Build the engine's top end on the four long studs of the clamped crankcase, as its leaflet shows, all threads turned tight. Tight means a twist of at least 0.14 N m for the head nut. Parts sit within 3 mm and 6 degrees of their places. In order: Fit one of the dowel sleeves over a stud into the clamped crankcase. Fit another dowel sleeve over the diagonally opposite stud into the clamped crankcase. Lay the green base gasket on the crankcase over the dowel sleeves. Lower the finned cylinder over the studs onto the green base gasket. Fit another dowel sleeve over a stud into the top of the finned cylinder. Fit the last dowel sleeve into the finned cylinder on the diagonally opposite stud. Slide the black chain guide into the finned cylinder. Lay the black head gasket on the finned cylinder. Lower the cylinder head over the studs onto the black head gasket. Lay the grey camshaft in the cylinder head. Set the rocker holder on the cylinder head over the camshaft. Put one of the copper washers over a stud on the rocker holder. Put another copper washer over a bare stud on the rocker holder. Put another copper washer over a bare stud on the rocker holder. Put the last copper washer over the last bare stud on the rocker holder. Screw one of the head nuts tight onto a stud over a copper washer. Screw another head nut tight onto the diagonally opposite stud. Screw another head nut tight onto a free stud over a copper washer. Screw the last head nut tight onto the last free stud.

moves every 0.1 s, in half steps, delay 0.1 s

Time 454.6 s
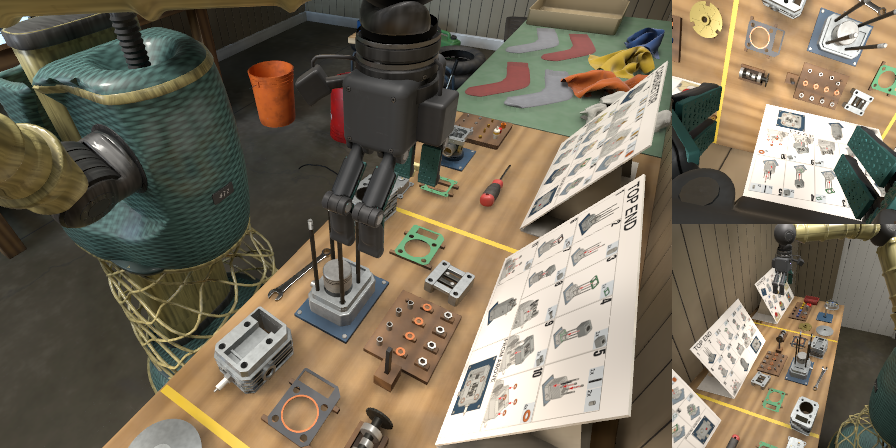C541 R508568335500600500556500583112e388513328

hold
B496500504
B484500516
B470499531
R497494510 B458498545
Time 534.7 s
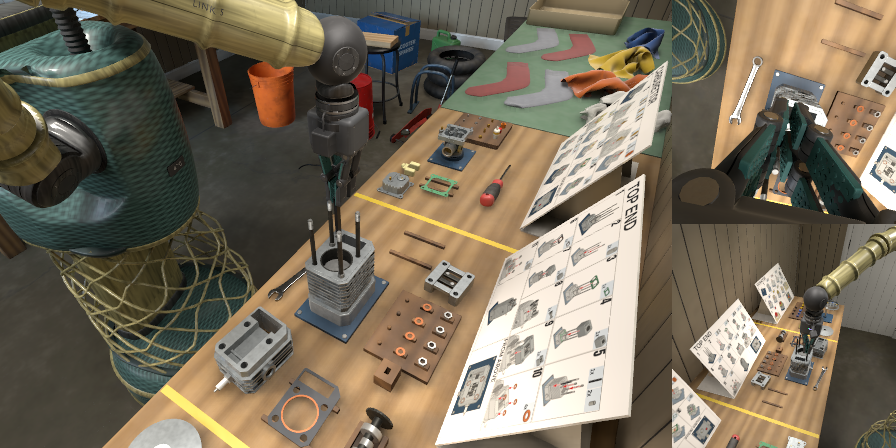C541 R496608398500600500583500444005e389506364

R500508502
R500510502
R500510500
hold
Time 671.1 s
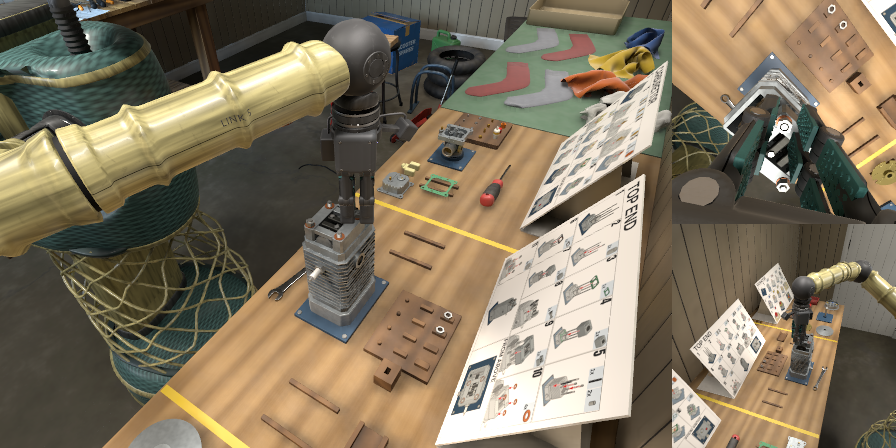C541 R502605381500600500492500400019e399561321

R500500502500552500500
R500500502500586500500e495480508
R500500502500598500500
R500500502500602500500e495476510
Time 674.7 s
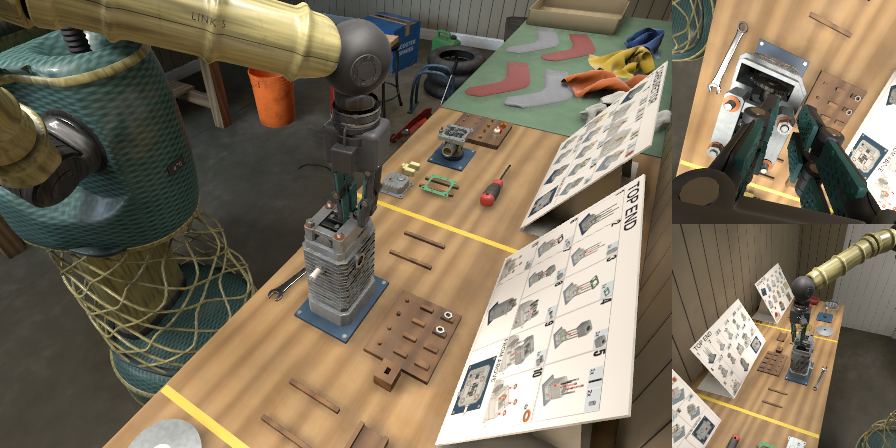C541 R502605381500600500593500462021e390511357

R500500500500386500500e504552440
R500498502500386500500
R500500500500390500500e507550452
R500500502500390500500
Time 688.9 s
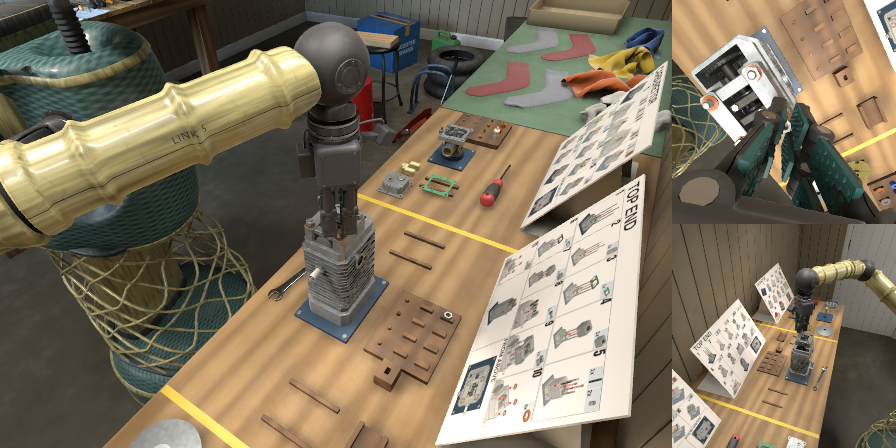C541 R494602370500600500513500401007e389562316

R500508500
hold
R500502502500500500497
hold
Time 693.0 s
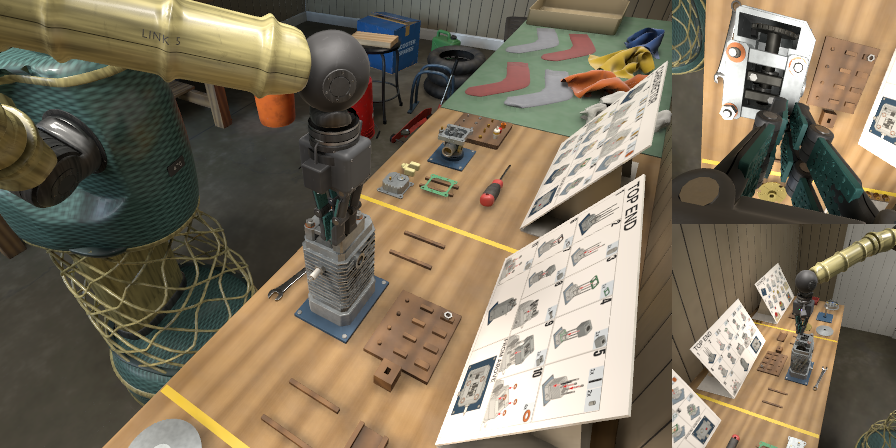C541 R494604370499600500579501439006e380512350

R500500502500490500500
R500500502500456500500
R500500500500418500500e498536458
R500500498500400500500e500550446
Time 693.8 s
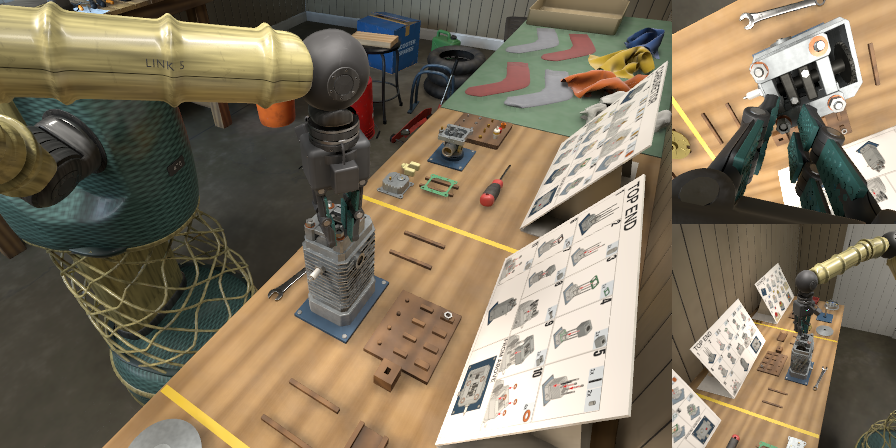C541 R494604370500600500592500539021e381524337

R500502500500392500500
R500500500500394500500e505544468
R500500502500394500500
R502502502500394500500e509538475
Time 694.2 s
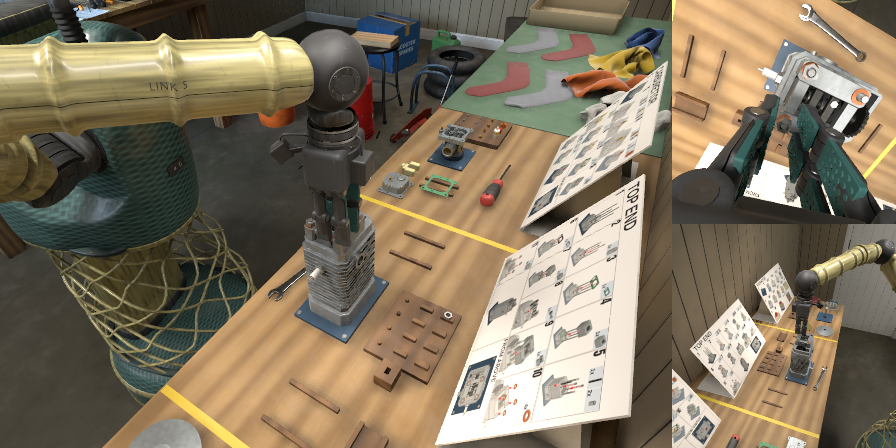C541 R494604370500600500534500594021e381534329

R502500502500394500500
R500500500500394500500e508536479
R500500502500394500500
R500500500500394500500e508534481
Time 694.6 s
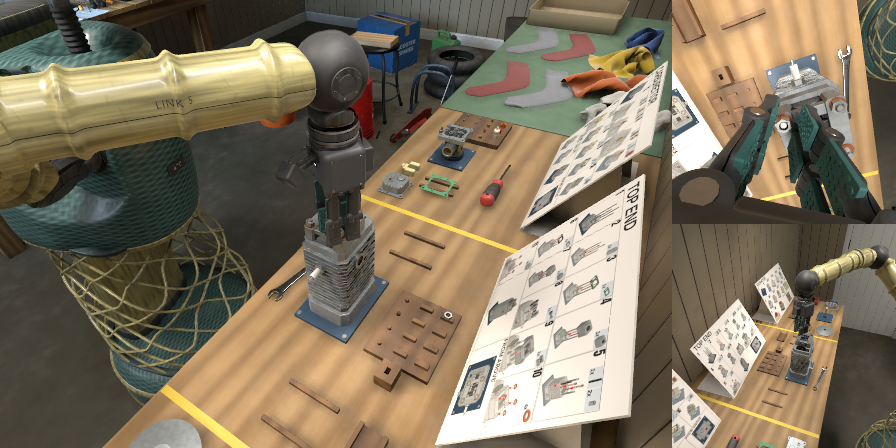C541 R494604370500600500455500589021e383542324

R500498502500394500500
R500500502500394500500e508532485
R500500502500396500500
R500500500500398500500e511528489
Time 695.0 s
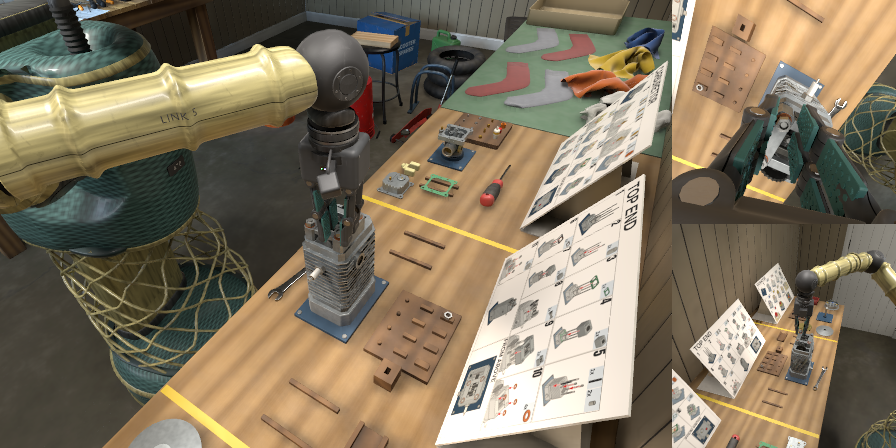C541 R494604370500600501404500529021e385549321

R500500502500398500500
R500500502500398500500e507526489
R500500502500398500500
R500500500500400500500e507526491
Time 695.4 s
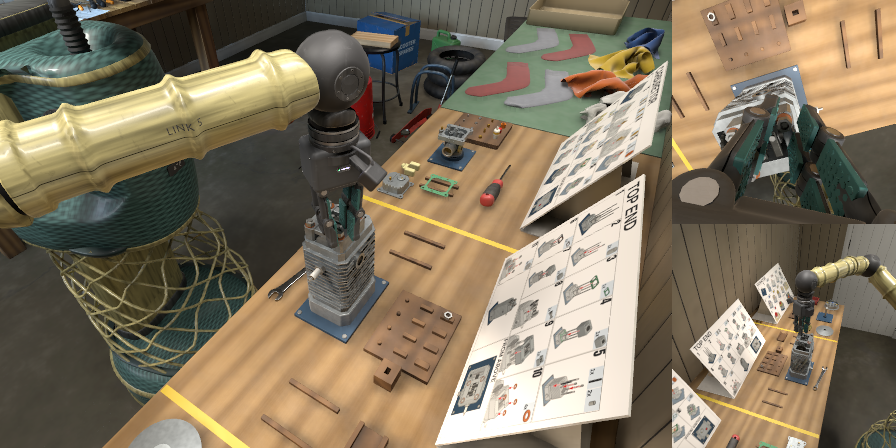C541 R494604370500600501412500453021e386555318

R500500500500400500500
R500500500500400500500e505524490
R500500502500404500500
R500500502500438500500
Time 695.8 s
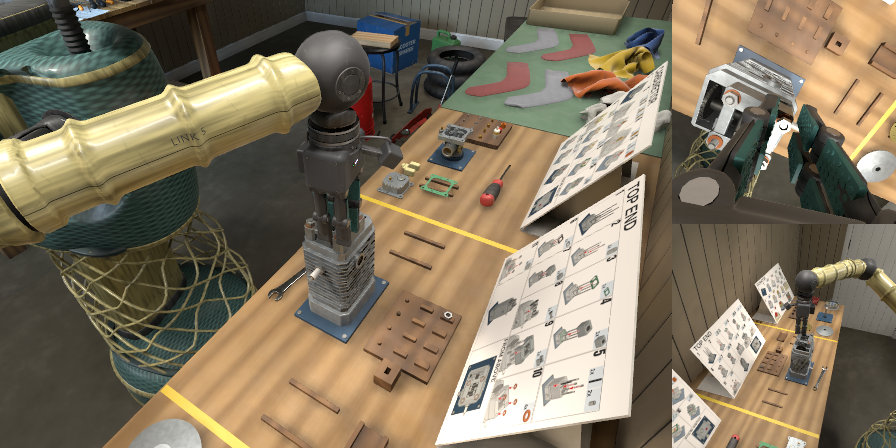C541 R494604370499600500469500405021e388560316

R500500502500478500479
R500498502500498500500
R500498502500508500500
R500498502500540500500e500496502
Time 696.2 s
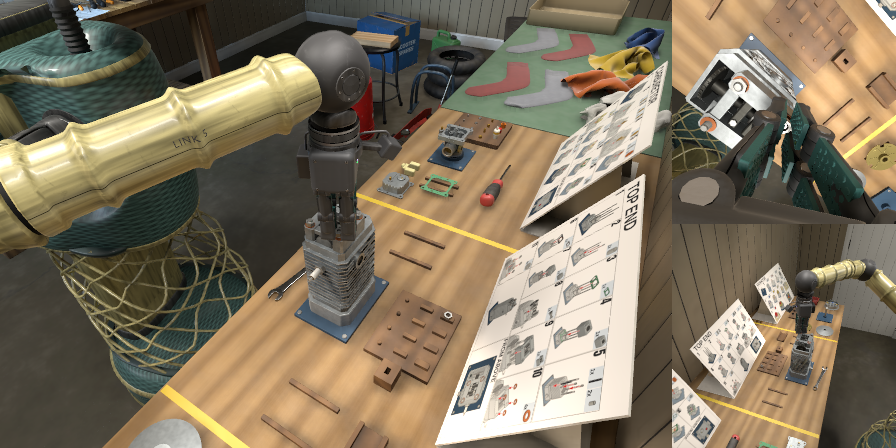C541 R494604370499600500486500401007e388561316

R500498502500578500500
R500498502500598500500e495480508
R500498502498602500500
R500498502500600500500e495476510
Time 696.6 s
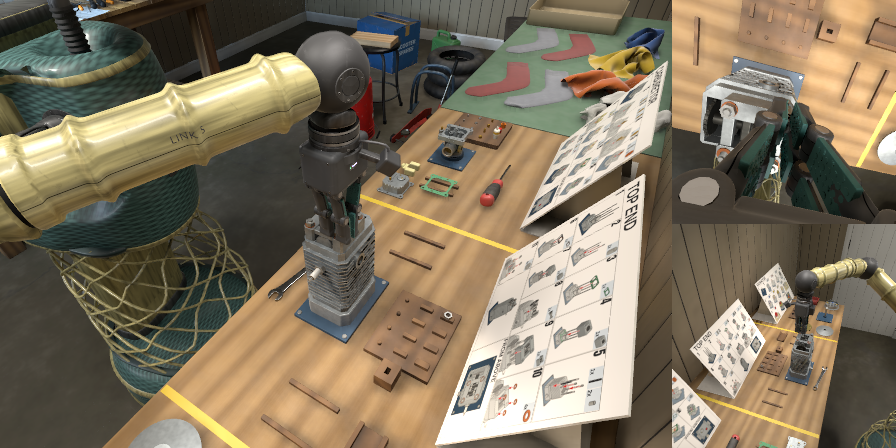C541 R494604370500600501433500425006e387559317

R500498502500600500500
R500498502500602500500e495478510
R500498502500602500500
R500498502500602500500e495476512
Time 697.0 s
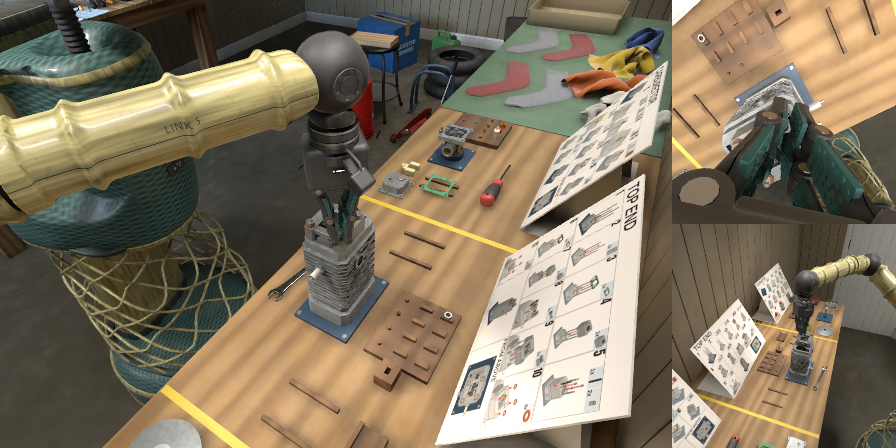C541 R494604370500600500400500493006e386553319

R500498502500604500500
R500498502500604500500e495472514
R500498502500606500500
R500498502500606500500e494470516
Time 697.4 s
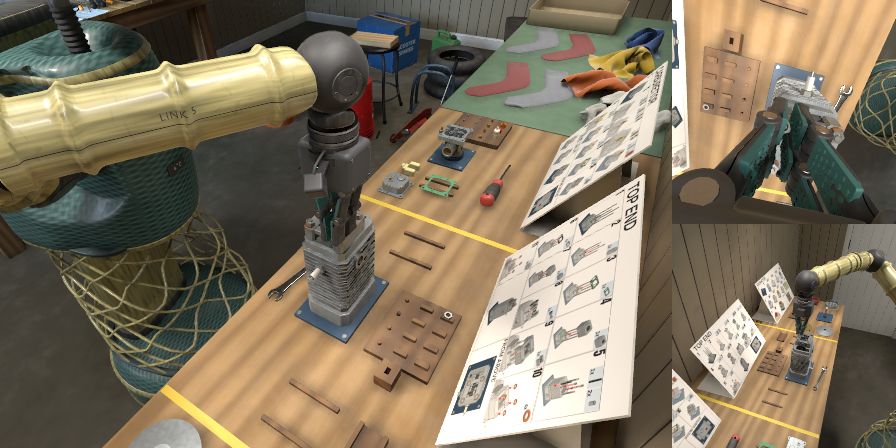C541 R494604370500600500426500567006e384547322

R500498502500606500500
R500498502500606500500e496468520
R500498502500606502500
R500498502500606500500e496464524
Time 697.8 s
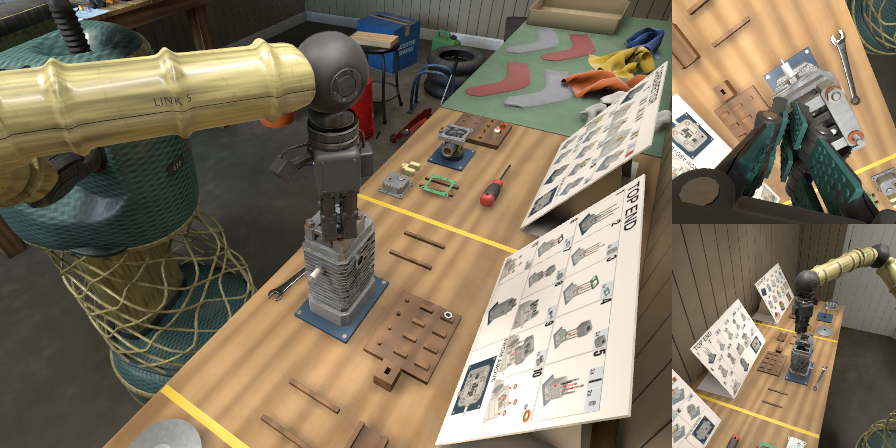C541 R494604370500600500497500600006e383540325

R500498502498606500500
R500498502500606500500e497462528
R500500502500606500500
R500500502500608502500e498458536
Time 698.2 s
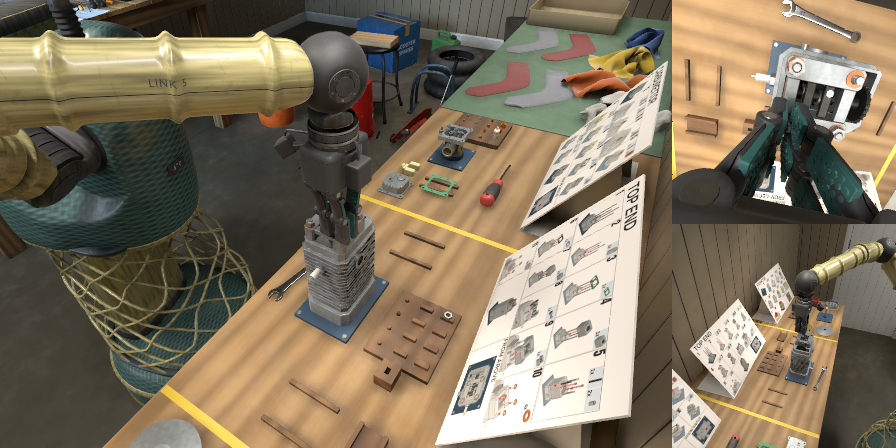C541 R494604370500600500571500571006e381532331

R500500502500610502500
R500500502500610500500e498454542
R500500502500610500500e499456544
R500500502500606500500e501454548
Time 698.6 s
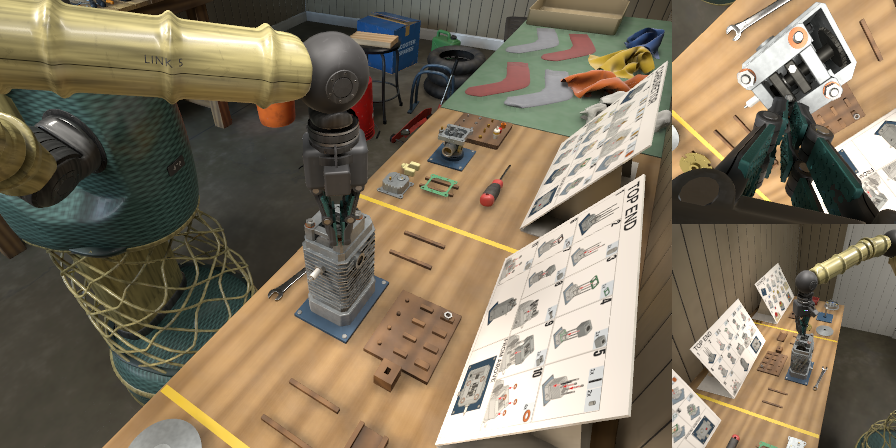C541 R494604370500600500600500495006e380522340

R500498502500600500500e501456550
R500498502500566500500
R500498502500526500500
hold
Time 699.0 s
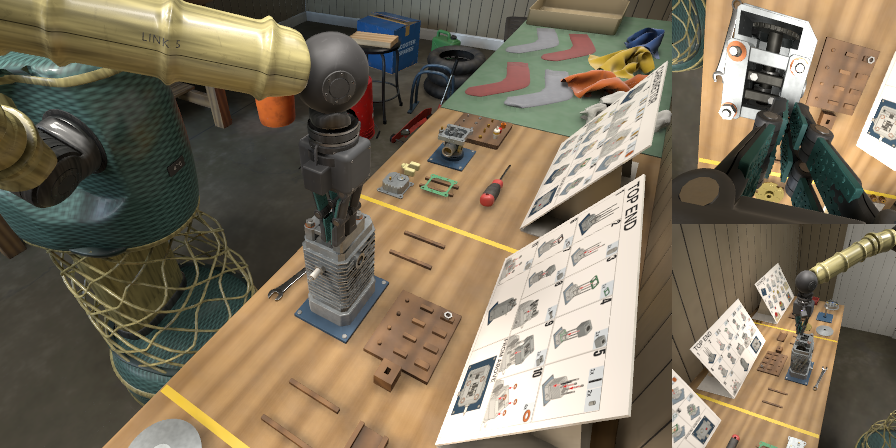C541 R494604370500600500579500439006e380513349

hold
hold
R500498502500498502515
R500498502500490502500
R500498502500456500500e501522474
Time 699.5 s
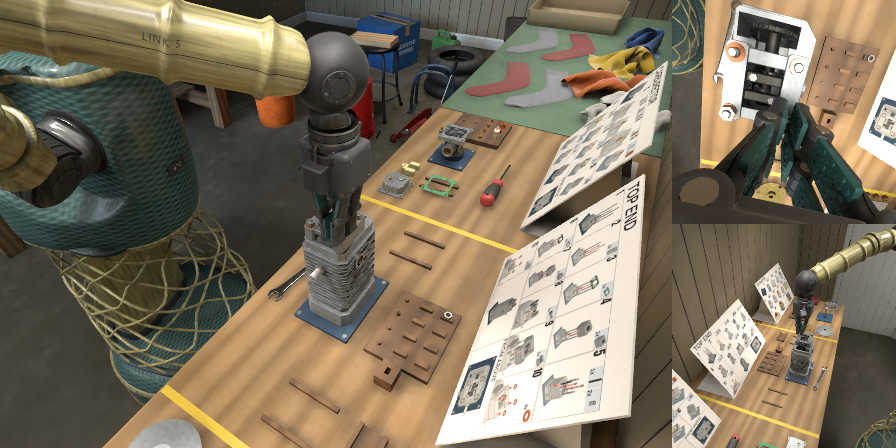C541 R494604370500600500580500440012e380513350

R500500500500418500500e499540454
R500502496500398500500e501548448
R500502500500392500500e503550450
R500500504500390500500e503550452
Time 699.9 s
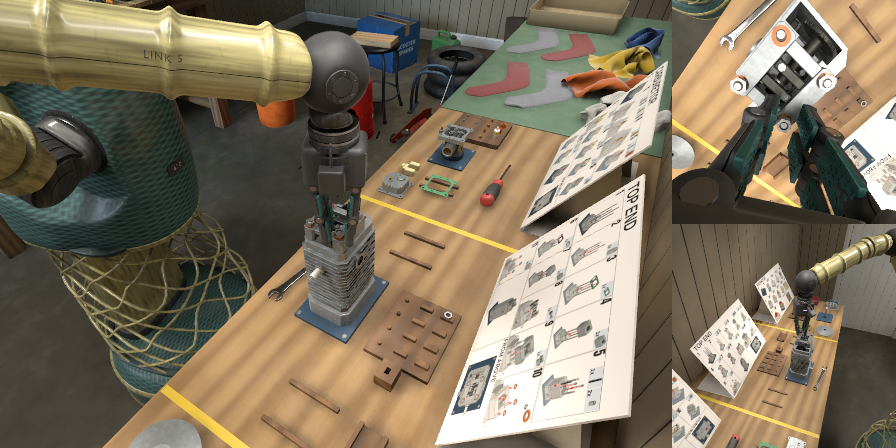C541 R495604370500600500600500498021e380520342

R500500502500390500500
R500500498500390500500e506546464
R500500500500392500500
R500500502500394500500e507542469
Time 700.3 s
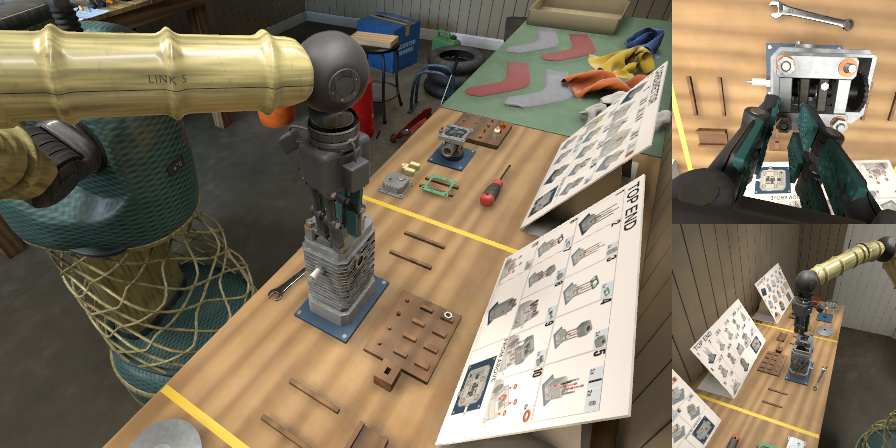C541 R494604370500600500568500573021e381530332

R500500502500394500500
R500502500500394500500e509538475
R500500502500394500500
R500500502500394500500e508536481
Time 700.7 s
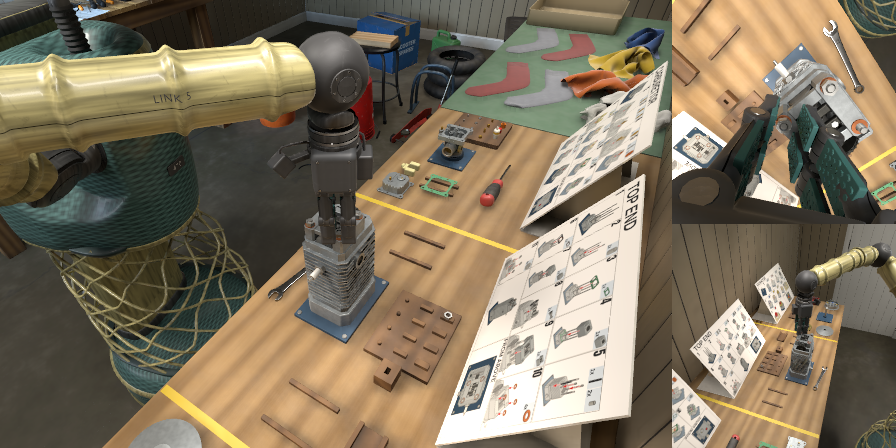C541 R494604370500600500494500600021e382539326

R500500502500394500500
R500500500500394500500e508534483
R500498502500394500500
R500500500500394500500e508530485
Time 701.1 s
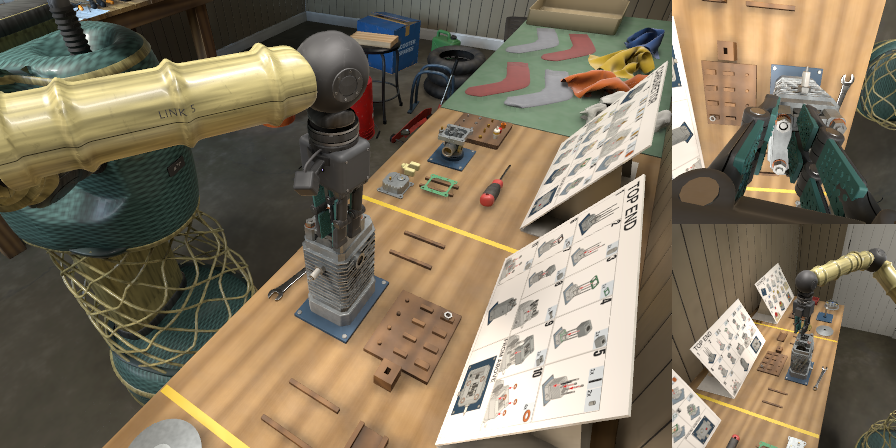C541 R494604370500600500423499564021e384546322

R502500502500396500500
R500500500500398500500e507530487
R500500502500398500500
R500500502500398500500e507526489
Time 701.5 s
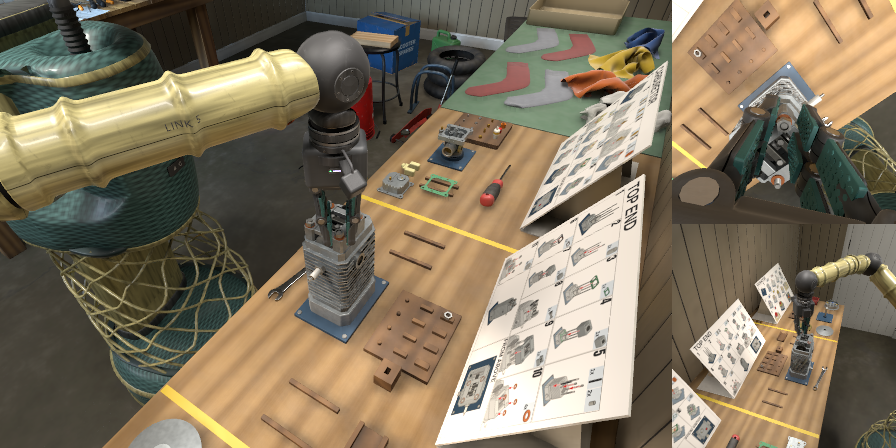C541 R494604370500600500400500490021e386552319

R500500502500400500500
R500500500500400500500e507524491
R500500500500398500500
R500500500500398500500e507524493
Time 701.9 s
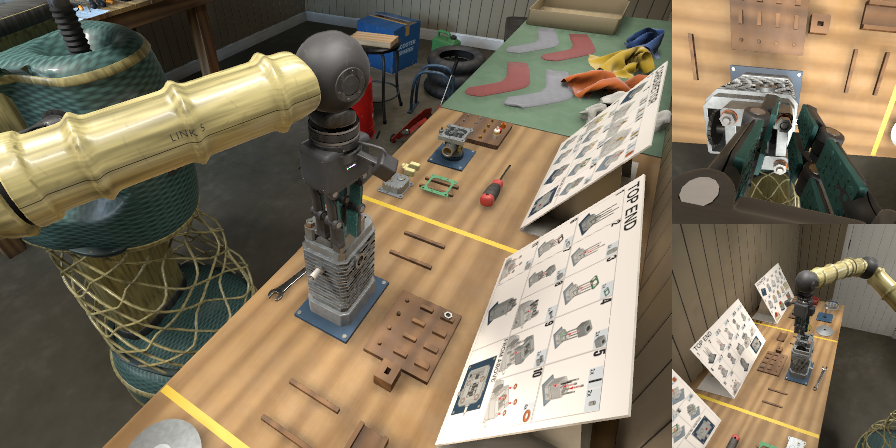C541 R494604370499600500436500423021e387558317

R500500502500406500500
R500500502500440500500
R500500502500478500479
R500498502
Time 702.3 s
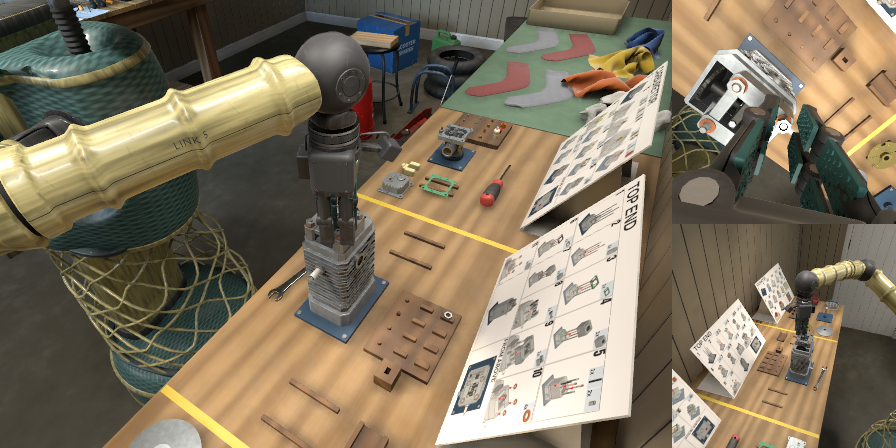C541 R494605370499600500487500401020e388561316

R500498502500508500500
R500498502500542500500e500494502
R500498502500578500500
R500498502500596500500e495482506
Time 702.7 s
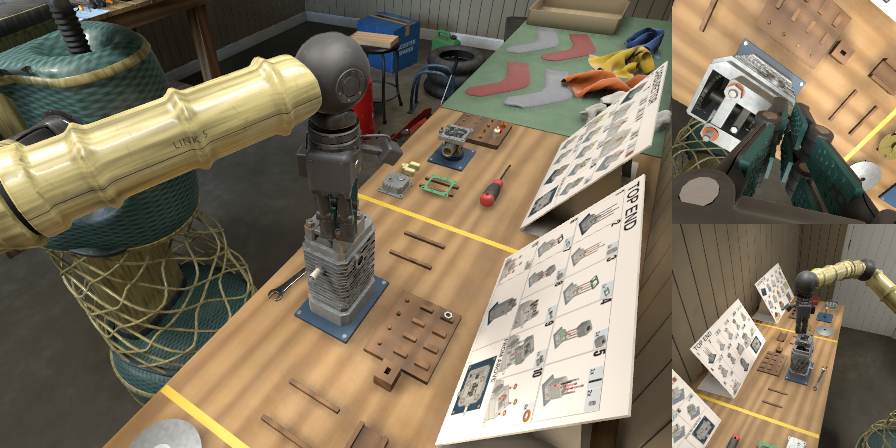C541 R494605370500600500466500406006e388561316

R500498502500600500500
R500498502500600500500e495478510
R500498502500602500500
R500498502500602500500e495476510
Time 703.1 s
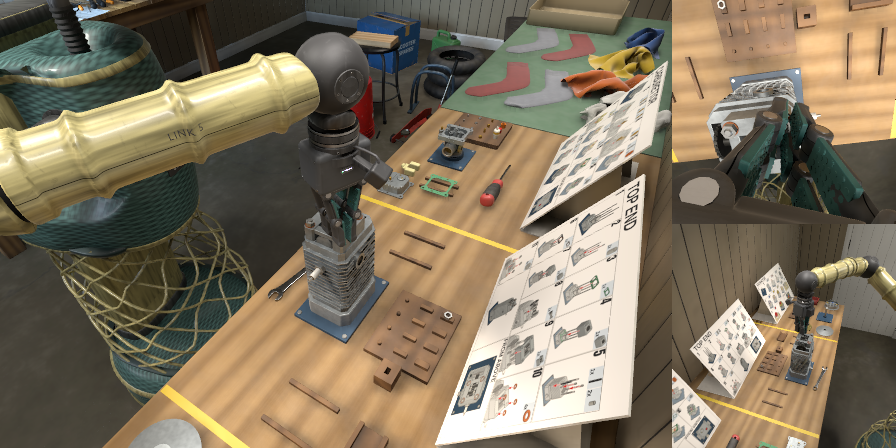C541 R494605370500600501410500456006e387557317

R500498502500602502500
R500498502500602502500e495474512
R500498502500604500500
R500498502500606500500e495472514
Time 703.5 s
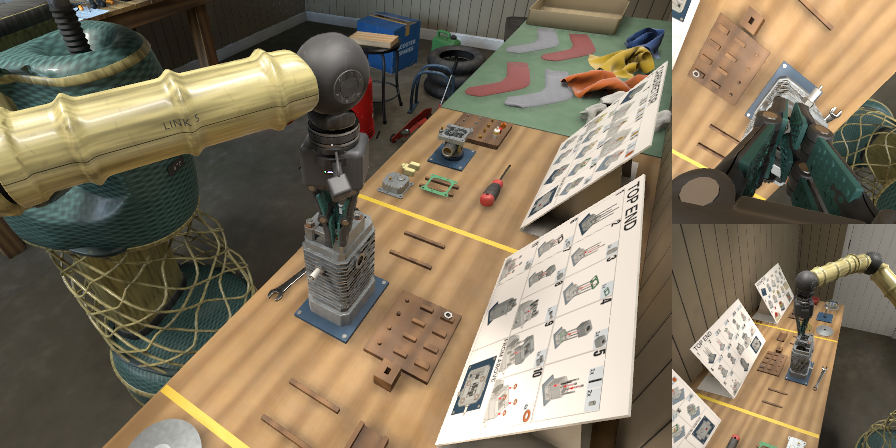C541 R494605370500600501405500532006e385551320

R500498502500604500500
R500498502500604500500e494472516
R500498502500606500500
R500498502500608500500e496468520
